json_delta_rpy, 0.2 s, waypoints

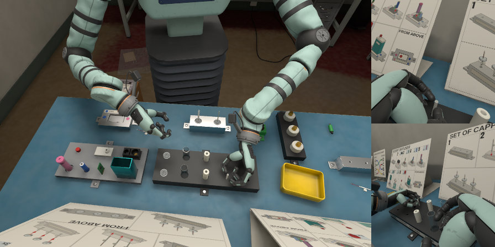R 450 -99 108, -8 82 -56, 100 10 1, 18, tips 13 18 91, 14 61 91, 5 37 63. L 600 41 42, 32 -77 -55, -92 -38 0, 6, tips 15 -26 90, 15 -53 92, 6 -36 62. Camera 818 -95 618, -59 7 -81, 12 99 -1

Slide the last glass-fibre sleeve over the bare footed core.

{"right": {"position": {"x": 0.0, "y": -0.1, "z": 0.0}, "thumb": {"thumb_x": 0.1, "thumb_y": 0.5, "thumb_z": 0.6}, "index": {"index_x": 0.0, "index_y": 0.2, "index_z": 0.1}, "middle": {"middle_x": 0.0, "middle_y": -0.7, "middle_z": -0.2}}, "left": {"position": {"x": -0.4, "y": -2.0, "z": -0.7}, "grip": 0.02, "thumb": {"thumb_x": 0.0, "thumb_y": -5.0, "thumb_z": 0.0}, "index": {"index_x": 1.0, "index_y": 5.0, "index_z": 0.0}, "middle": {"middle_x": 0.0, "middle_y": -0.1, "middle_z": -0.7}}}
